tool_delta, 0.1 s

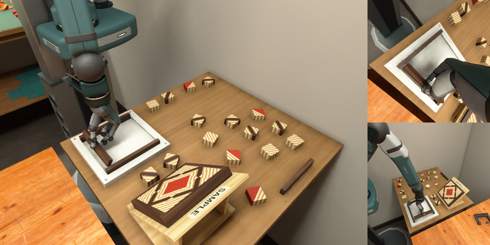R -248 523 490, -39 77 -51, 58 63 51, 1, tips 15 36 124, 16 59 125, 6 45 63. Base. Camera 575, 0 67 75, 100 0 0

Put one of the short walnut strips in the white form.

R500502503501498502499t501508498i501491497m500500500 B500500500
